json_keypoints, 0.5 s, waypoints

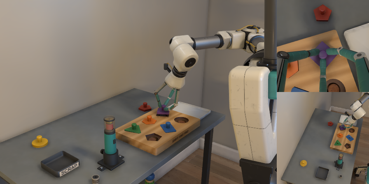R 521 -260 851, 43 -16 -89, -72 -65 -23, 16, tips 0 -15 200, 13 7 200, -11 7 199. Base. Camera -184 850 1425, 57 -74 -36, -80 -61 0
{"arm": {"points": [469.1, -241.4, 957.9, 533.3, -248.4, 855.3, 507.7, -271.7, 847.0], "thumb": [0.0, -14.6, 199.7], "index": [12.7, 7.4, 200.1], "middle": [-11.4, 7.2, 199.0]}, "base": [0.0, 0.0, 0.000]}

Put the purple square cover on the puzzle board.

{"arm": {"points": [471.7, -239.7, 945.9, 530.5, -253.0, 841.7, 515.7, -266.2, 837.0], "thumb": [0.0, -6.0, 197.3], "index": [2.3, -1.2, 195.9], "middle": [-2.4, 2.1, 195.9]}}
